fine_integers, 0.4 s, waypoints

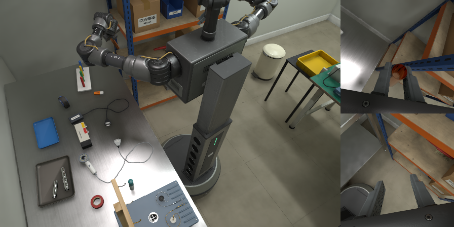R 466 -370 329, 45 35 -82, 69 -73 6, 46. L 705 189 277, 60 -20 -77, 10 -94 32, 21. Base. Camera -577 733 1244, 46 -40 -80, -61 -79 5
46590,-37045,32886,-26374,-10770,-8564,4601,70502,18905,27652,27068,2926,8909,2125,0,0,0

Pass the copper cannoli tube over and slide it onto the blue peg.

46589,-37053,32896,-26375,-10767,-8553,4601,78568,33259,24148,29285,2840,12002,6,0,0,-1
